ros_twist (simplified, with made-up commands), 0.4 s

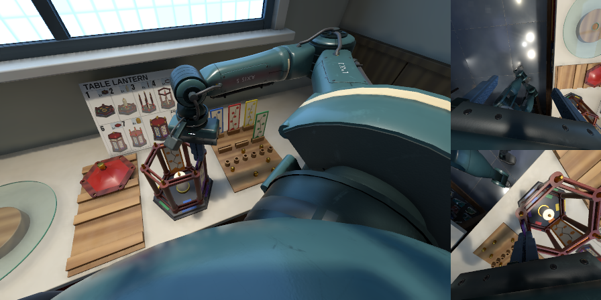R 349 -257 992, 2 0 -100, 84 54 2, 3. L 299 332 1200, -1 0 -100, 70 -71 0, 110. Base. Head -49 48. Camera 81 -60 1372, 44 -51 -74, -76 -66 0

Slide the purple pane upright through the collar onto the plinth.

right_twist: {linear: {x: 0.000, y: -0.001, z: -0.024}, angular: {x: 0.00, y: 0.00, z: 0.00}}
right_gripper: {position: 0.000}
left_twist: {linear: {x: 0.000, y: 0.000, z: 0.000}, angular: {x: 0.00, y: 0.00, z: 0.00}}
left_gripper: {position: 0.110}
cmd_vel: {linear: {x: 0.000, y: 0.000}, angular: {z: 0.000}}
head: {pan: 0.00, tilt: 0.00}
